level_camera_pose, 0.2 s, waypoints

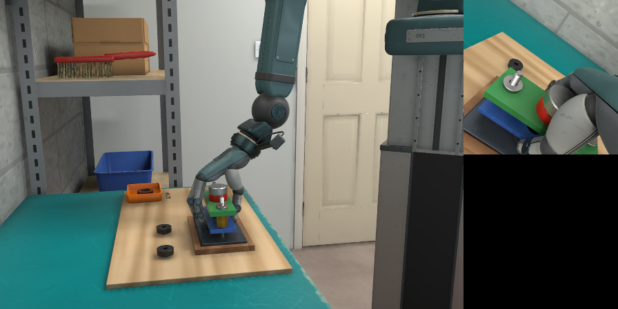R -30 303 854, 1 98 -17, -99 -2 -16, 42, tips 15 18 124, 24 74 126, 7 75 125. Base. Camera 350, 0 21 98, 100 1 0
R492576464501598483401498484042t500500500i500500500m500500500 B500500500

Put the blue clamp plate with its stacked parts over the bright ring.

R493576464501599483401498484043t500498500i499502500m500502500
